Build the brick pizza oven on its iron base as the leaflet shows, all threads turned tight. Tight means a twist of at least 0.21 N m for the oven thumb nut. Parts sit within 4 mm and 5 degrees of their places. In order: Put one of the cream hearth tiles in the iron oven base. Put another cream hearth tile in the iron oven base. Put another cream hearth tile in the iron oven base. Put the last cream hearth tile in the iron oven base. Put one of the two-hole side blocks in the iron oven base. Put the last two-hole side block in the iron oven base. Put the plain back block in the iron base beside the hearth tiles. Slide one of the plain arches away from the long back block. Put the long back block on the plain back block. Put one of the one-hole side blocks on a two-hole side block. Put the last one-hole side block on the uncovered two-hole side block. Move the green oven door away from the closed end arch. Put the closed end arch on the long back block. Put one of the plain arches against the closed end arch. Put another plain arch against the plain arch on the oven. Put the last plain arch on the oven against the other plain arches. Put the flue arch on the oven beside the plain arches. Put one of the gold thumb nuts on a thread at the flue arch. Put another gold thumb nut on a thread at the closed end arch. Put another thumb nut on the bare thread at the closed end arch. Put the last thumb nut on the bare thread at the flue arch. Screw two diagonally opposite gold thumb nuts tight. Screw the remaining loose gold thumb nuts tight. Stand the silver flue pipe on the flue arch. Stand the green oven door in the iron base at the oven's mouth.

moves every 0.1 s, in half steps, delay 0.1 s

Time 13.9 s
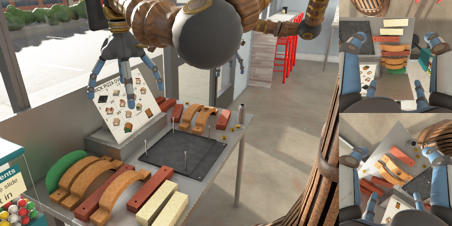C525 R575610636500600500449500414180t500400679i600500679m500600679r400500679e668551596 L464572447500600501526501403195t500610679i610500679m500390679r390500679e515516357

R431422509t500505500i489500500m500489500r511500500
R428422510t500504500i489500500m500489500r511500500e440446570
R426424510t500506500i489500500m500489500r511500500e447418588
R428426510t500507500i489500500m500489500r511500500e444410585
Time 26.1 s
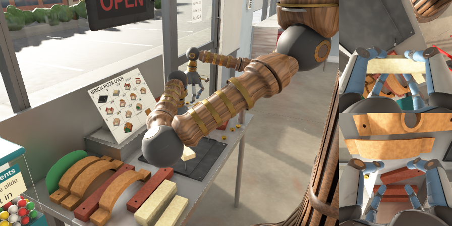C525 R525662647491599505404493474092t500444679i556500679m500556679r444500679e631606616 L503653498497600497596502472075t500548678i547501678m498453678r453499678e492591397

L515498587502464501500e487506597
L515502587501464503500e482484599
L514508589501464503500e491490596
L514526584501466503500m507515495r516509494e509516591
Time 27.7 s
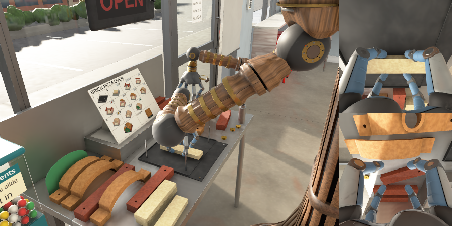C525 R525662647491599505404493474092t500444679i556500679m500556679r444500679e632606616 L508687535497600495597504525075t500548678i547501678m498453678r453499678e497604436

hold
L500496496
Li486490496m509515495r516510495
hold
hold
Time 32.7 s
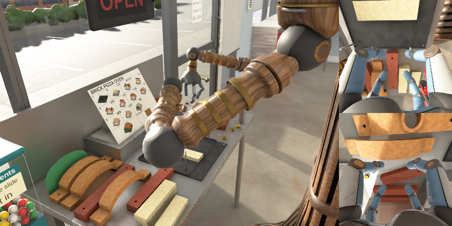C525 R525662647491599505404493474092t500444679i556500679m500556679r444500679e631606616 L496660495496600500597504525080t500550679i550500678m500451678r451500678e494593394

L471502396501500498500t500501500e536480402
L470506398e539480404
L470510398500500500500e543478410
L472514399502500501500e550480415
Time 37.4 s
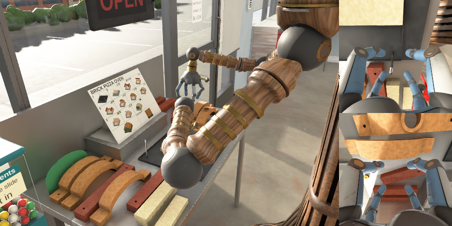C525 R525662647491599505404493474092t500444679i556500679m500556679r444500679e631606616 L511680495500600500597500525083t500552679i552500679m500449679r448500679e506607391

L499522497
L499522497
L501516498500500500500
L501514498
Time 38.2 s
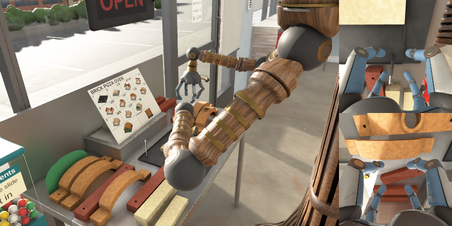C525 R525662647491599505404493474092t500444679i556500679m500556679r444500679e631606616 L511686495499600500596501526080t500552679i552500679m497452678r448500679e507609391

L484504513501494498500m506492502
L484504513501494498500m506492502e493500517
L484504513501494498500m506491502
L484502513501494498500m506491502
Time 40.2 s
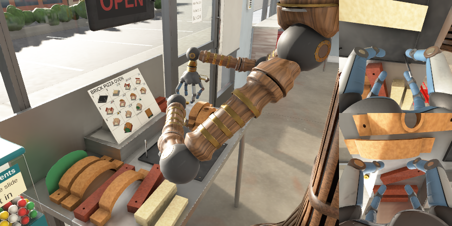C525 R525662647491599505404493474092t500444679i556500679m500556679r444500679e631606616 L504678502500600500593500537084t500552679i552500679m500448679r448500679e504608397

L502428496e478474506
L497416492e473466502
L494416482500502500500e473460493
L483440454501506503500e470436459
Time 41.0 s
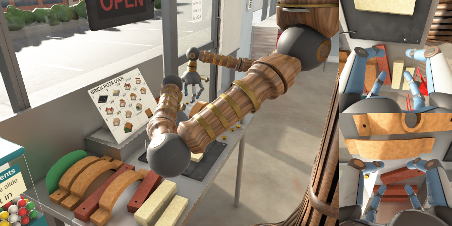C525 R525662647491599505404493474092t500444679i556500679m500556679r444500679e631606616 L497655487498600501594501533084t500552679i552500679m500448679r448500679e499592382

L463500408500506500500
L463498408499506502500
L464504411501506503500
L469522419e540482441
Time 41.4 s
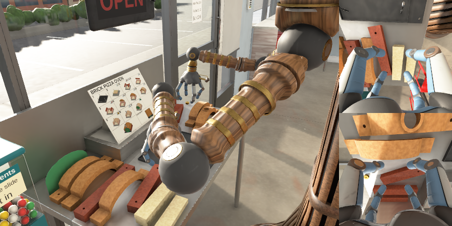C525 R525662647491599505404493474092t500444679i556500679m500556679r444500679e631606616 L489655466498600502596502528084t500552679i552500679m500448679r448500679e508586362

L476542435499504502500e543510462
L485566463
L498578490
L502568501
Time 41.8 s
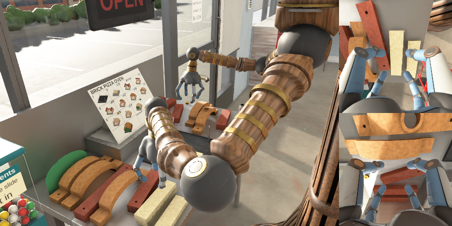C525 R525662647491599505404493474092t500444679i556500679m500556679r444500679e631606616 L483667452497600502597502525084t500552679i552500679m500448679r448500679e519590352

L504546502
L502522501
hold
hold
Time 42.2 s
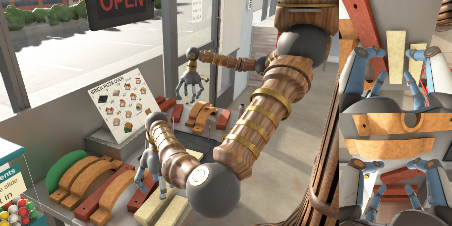C525 R525662647491599505404493474092t500444679i556500679m500556679r444500679e631606616 L483676453497600502597503526084t500552679i552500679m500448679r448500679e520593354

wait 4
L502498501
hold
hold
hold
L502516501
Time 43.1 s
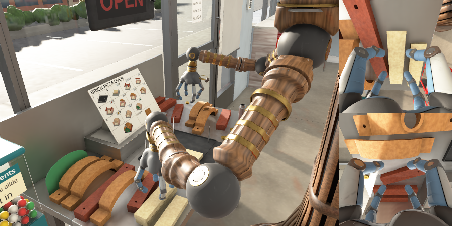C525 R525662647491599505404493474092t500444679i556500679m500556679r444500679e631606616 L483676453496600502597503526084t500552679i552500679m500448679r448500679e520593354

L502534501
L502534501
L503526499
L503518499
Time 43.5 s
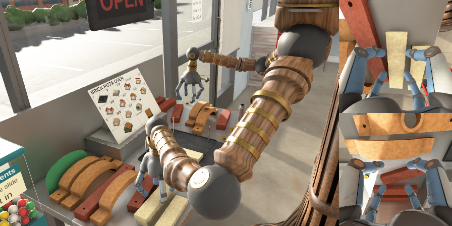C525 R525662647491599505404493474092t500444679i556500679m500556679r444500679e631606616 L483682453497600502597503525084t500552679i552500679m500448679r448500679e521596355

L503512499
L503518499e495502507
L503520499i497500500m499502500
L503520499i495500500m499503501
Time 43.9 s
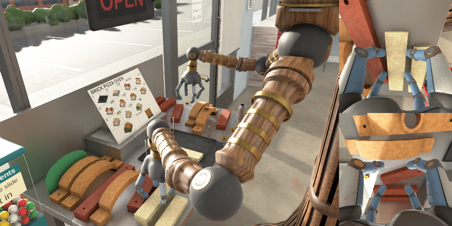C525 R525662647491599505404493474092t500444679i556500679m500556679r444500679e631606616 L483683453495600502597505526084t500552679i552500679m501448678r448501679e521596355

Li495500500
Li495500500m499501502
Li499500500
hold
Lt500497500i496500499m500499502r503499500
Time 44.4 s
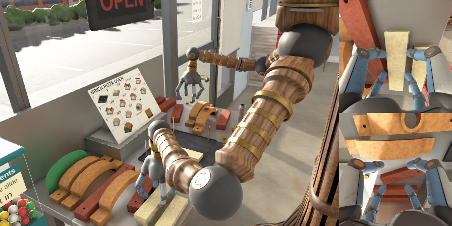C525 R525662647491599505404493474092t500444679i556500679m500556679r444500679e631606616 L483684453493600501596506526083t500552679i548500679m500450677r448501679e521596355

Lt500492498i488500497m500506500r510499498
Lt500488496i482500494m500513498r517499495
Lt500487496i481501493m499515497r518499494
L506512501
L508500501
L506486501m499509499r514498496
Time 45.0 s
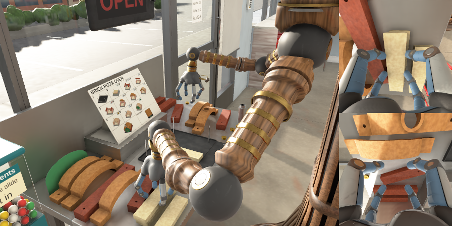C525 R525662647491599505404493474092t500444679i556500679m500556679r444500679e631606616 L483684453493600502596506526073t500547678i545495678m501454675r453502677e522596355

L505470504i483506494
L506456507i487506496r512498497
L510438517501506498500
L512424529500514500500e461468516
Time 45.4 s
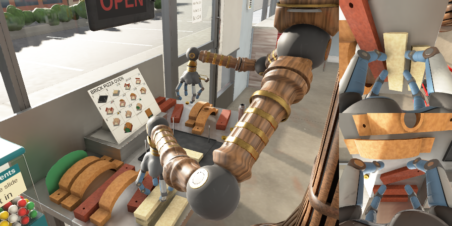C525 R525662647491599505404493474092t500444679i556500679m500556679r444500679e631606616 L483679454496600502597503526071t500546677i541495677m503456677r455502677e520595355

L513430536498524499500i487508495m496508497
L514446539498532499500
L514458539498534499500
L514464539498536499500
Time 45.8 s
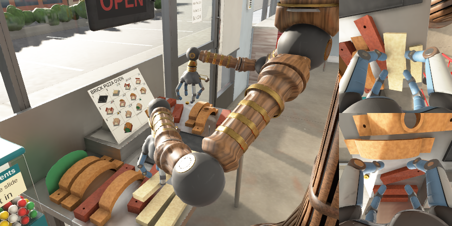C525 R525662647491599505404493474092t500444679i556500679m500556679r444500679e631606616 L486665461497600502600503509070t500546677i541495678m503456677r455502677e512588358

L514470539500536500500
L516474539500534500500i487509496m495508497r510498497e461476535
L516476539500534500500e460474537
L517478542500536500500
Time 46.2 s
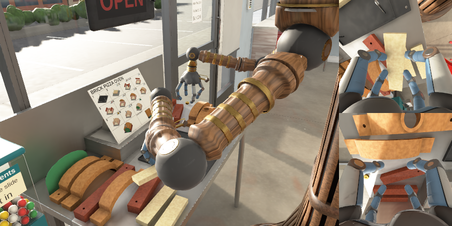C525 R525662647491599505404493474092t500444679i556500679m500556679r444500679e631606616 L489659470498600502598502481070t500546677i541495678m503456677r455502677e504583365

L516480544500536500500i488510495m494508497
L516482544500534500500t500494498i486509494m500504499r507499497
L517484542500534500500i487504494
L517490542500536500500t500494499i491497498m502506499r507500499
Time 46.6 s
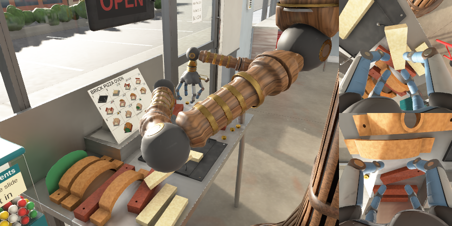C525 R525662647491599505404493474092t500444679i556500679m500556679r444500679e631606616 L492655480499600502589502455057t500540676i532503674m498464674r465500674e496579374

L515492541500534500500t500505503i509497506m501493505r492500505
L510494526502520501500t500503504i507499506m501495505r494500505e483488530
Lt500502503i505499505m500497504r497500504
L502498496501500498500t500497501i498500501m500502501
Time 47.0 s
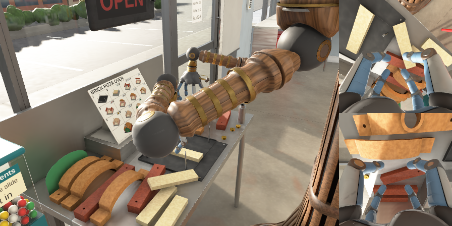C525 R525662647491599505404493474092t500444679i556500679m500556679r444500679e631606616 L494653489499600502577502436061t500542678i534500677m500461678r462500677e491576383

L502500496501500498500t500495500i496500500m500504500r504500500
Lt500495500i495500500m500505500r505500500
Lt500495500i495500500m500505500r505500500
L501498498t500495500i495500500m500505500r504500500
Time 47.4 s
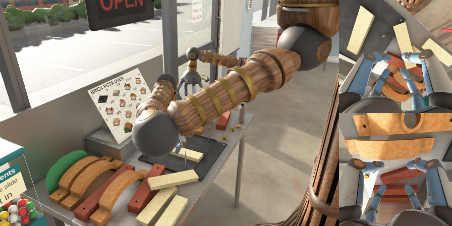C525 R525662647491599505404493474092t500444679i556500679m500556679r444500679e631606616 L495653488500600503577502436053t500537679i531500679m500464679r465500679e491576382

Lt500495500i495500500m500505500r505500500
Lt500495500i495500500m500505500r505500500
L503498499t500495500i495500500m500505500r505500500
Lt500495500i495500500m500505500r505500500
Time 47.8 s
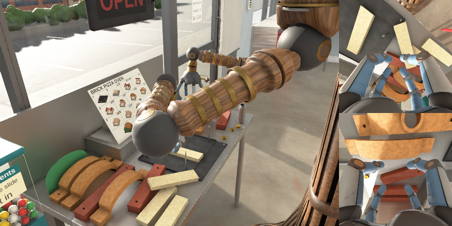C525 R525662647491599505404493474092t500444679i556500679m500556679r444500679e631606616 L494653488500600503577502436040t500530679i525500679m500470679r471500679e491575382

Lt500495500i495500500m500505500r505500500
Lt500495500i495500500m500505500r505500500
Lt500495500i494500500m500505500r505500500
Lt500495500i494500500m500505500r505500500
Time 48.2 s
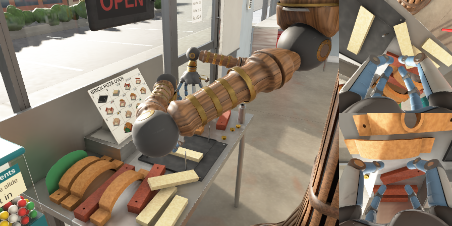C525 R525662647491599505404493474092t500444679i556500679m500556679r444500679e631606616 L494653488500600503577502436028t500523679i519500679m500476679r477500679e491575382

Lt500495500i494500500m500506500r505500500
Lt500495500i494500500m500506500r506500500
Lt500495500i494500500m500506500r506500500
Lt500495500i493500499m500506499r506500499
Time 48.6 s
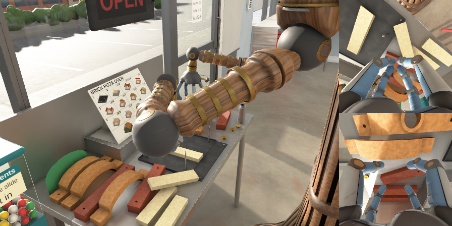C525 R525662647491599505404493474092t500444679i556500679m500556679r444500679e631606616 L494653488500600503577502436015t500517679i512500680m500482679r483500679e491575382

Lt500495500m500506499r506500499
Lt500495500m500506500r506500500
Lt500500499i503500499m500501499r499500500
L504504491501498503500t500506499i510500499m500494499r493500500
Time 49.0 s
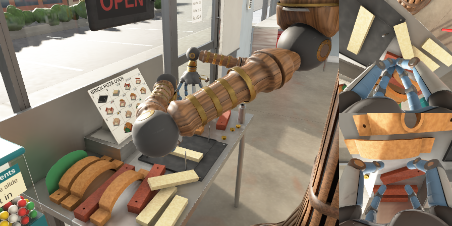C525 R525662647491599505404493474092t500444679i556500679m500556679r444500679e631606616 L494653488500600503577502436008t500513680i509500680m500486680r488500679e491575382

L507510479501494503500t500512499i517500500m500489498r487500499
L511522470503486508500t500516500i519500500m500484500r483500500
L512534466506480511500t500517500i519500500m500482500r481500500
L513542469509476515500t500517500i518500500m500481501r481500501
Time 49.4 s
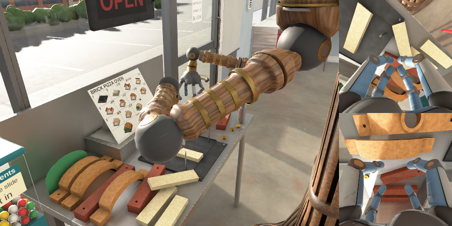C525 R525662647491599505404493474092t500444679i556500679m500556679r444500679e631606616 L495656485497600504580505440028t500525679i524500679m500477678r477500678e494578378

L511546470509474515500t500517500i519500500m500481500r481500500
L511548474509474515500t500517500i519500500m500481500r481500500
L511550479510476513500t500515500i516500500m500484500r484500500e543540471
L508548486508486508500t500509500
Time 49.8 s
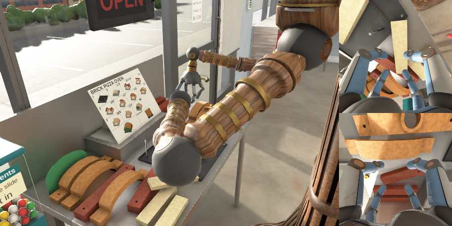C525 R525662647491599505404493474092t500444679i556500679m500556679r444500679e631606616 L498667478484598510589519460078t500549679i549500679m500452679r452500679e506589367

L504540491503496503500
L502524494
hold
hold
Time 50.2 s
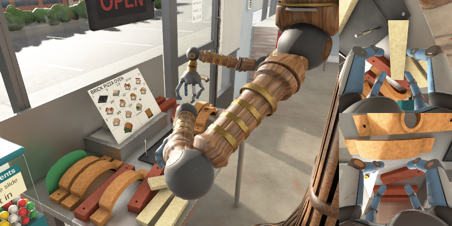C525 R525662647491599505404493474092t500444679i556500679m500556679r444500679e631606616 L498675477481598511591522464091t500556679i556500679m500445679r445500679e509592366

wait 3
L501500498
hold
hold
L501516498
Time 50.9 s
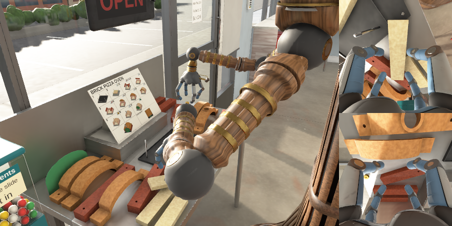C525 R525662647491599505404493474092t500444679i556500679m500556679r444500679e631606616 L498675476481598511591522464092t500556679i556500679m500444679r444500679e509592365

L501532498
L503536499
L502530501502500501500
L503526499
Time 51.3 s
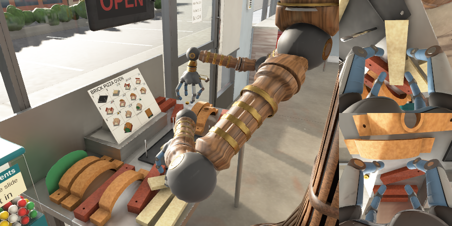C525 R525662647491599505404493474092t500444679i556500679m500556679r444500679e631606616 L498682477481597511590522464092t500556679i556500679m500444679r444500679e511595366

L502522496
L501512498
Le493498506
hold
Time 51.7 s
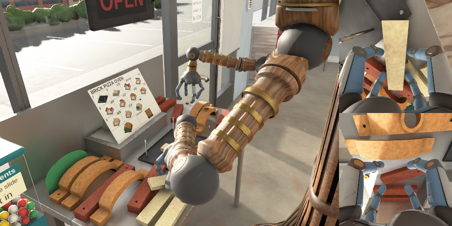C525 R525662647491599505404493474092t500444679i556500679m500556679r444500679e631606616 L498685476480597511590522464092t500556679i556500679m500444679r444500679e512596366

Lt500494500i494500500m500505500r505500500
hold
Lt500494500m500505500r505500500
Lt500499500i494500500m500505500r505500500
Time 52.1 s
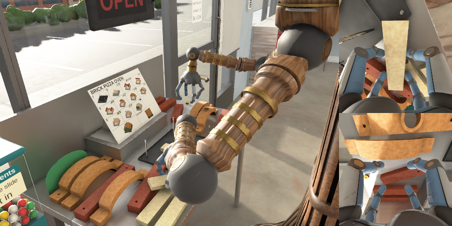C525 R525662647491599505404493474092t500444679i556500679m500556679r444500679e631606616 L498685476481597511590522464082t500551679i551500679m500449679r448500679e511596366

Li499500500m500505500r505500500
Lt500497499i497501499m500503499r503500499
Lt500491498i490501497m500509497r509500497
Lt500487496i483501494m500515495r516499495
L503488499t500486496i481501494m500517495r518499495
L503468499m499516495
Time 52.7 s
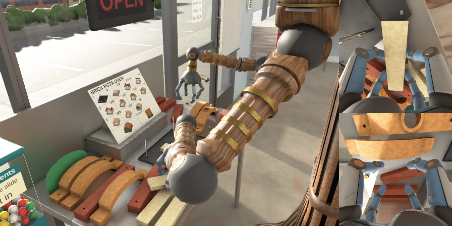C525 R525662647491599505404493474092t500444679i556500679m500556679r444500679e631606616 L498685476481597511590522464075t500548679i548499678m501453678r452501678e511596366

L500442500t500488496m498515495r515498495
L502420501i483503494
L503406499498504499500r515497495e473460502
L503398499496510500500e463446506
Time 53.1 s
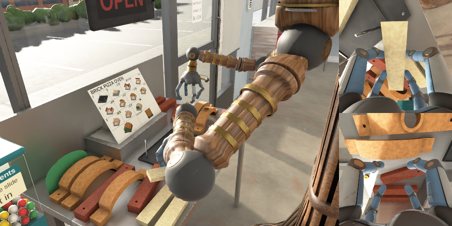C525 R525662647491599505404493474092t500444679i556500679m500556679r444500679e631606616 L498669476481598511590522463074t500547679i548498678m501453678r453502678e508589365

L502406512494520498500i483505494m497515495r514496495e455444520
L502428531493528497500e444448544
L502454551491534496500e439460565
L502476566492536494500e443474582
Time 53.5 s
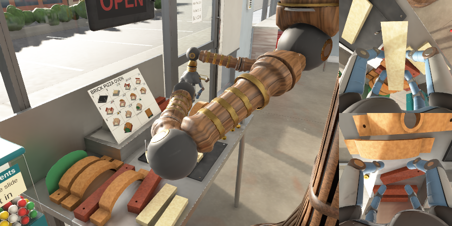C525 R525662647491599505404493474092t500444679i556500679m500556679r444500679e631606616 L498654481484598510583519447074t500547679i548498678m501453678r453502678e500580369

L503490573493534495500e450482592
L503496573493534495500e455482590
L503496573493534495500i483506494m496515495r515495495e460482587
L503496573495534496500e467486586
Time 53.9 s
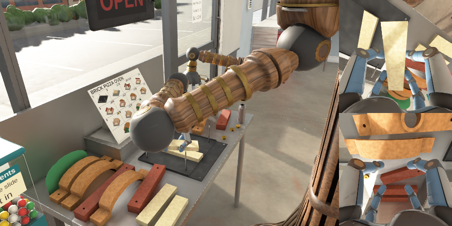C525 R525662647491599505404493474092t500444679i556500679m500556679r444500679e631606616 L499653499492599506564510424074t500547679i548498678m501453678r453502678e487574392

L504496571496536494500e474488585
L504498571498536495500i483507494r515494495e480488583
L504512567498534495500e485494576
L502532555498534495500
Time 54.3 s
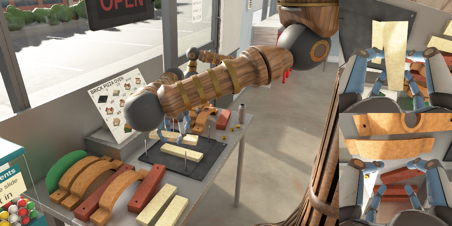C525 R525662647491599505404493474092t500444679i556500679m500556679r444500679e631606616 L499654515498600504541505409074t500547679i548499678m501453678r453501678e482572410

L502558536498530495500
L501582513500520496500
L501588498501510498500i483508494m495515495e515542511
L501578494e515538506
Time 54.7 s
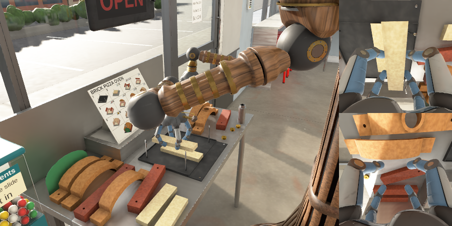C525 R525662648491599505404493474092t500444679i556500679m500556679r444500679e632606616 L499669521503600502526502403074t500547679i548499678m501453678r453501678e483577417

L502560496e513532506
L502544496e508522506
L502526496
Li483509494m494515495r515493495
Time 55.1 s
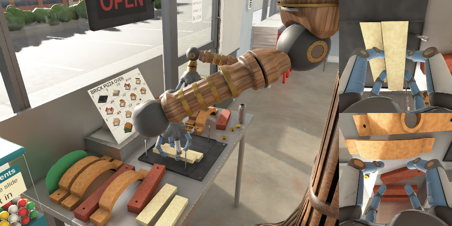C525 R525662647491599505404493474092t500444679i556500679m500556679r444500679e632606616 L499682520502600503526502403074t500547679i548499678m501453678r453501678e485584418

L501496498
hold
hold
L500496496502500501500
L498498490i483510494m493515495
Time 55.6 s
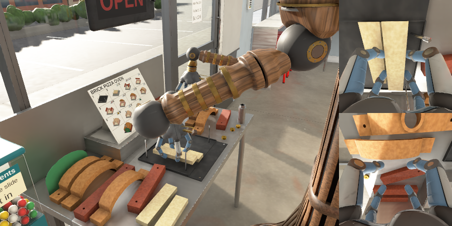C525 R525662647491599505404493474092t500444679i556500679m500556679r444500679e632606616 L499683520502600503526502403074t500547679i548499678m501453678r453501678e486585418

L497498488
L497498488502502501500
L497498488
L496500489
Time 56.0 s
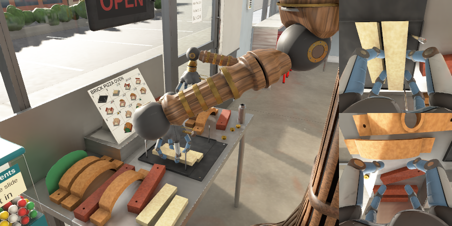C525 R525662647491599505404493474092t500444679i556500679m500556679r444500679e632606616 L499683519502600504525504403075t500547679i548499678m501453678r453501678e486585416

L497510492
L500520496m492514495r515492495
L503520499
L503514499
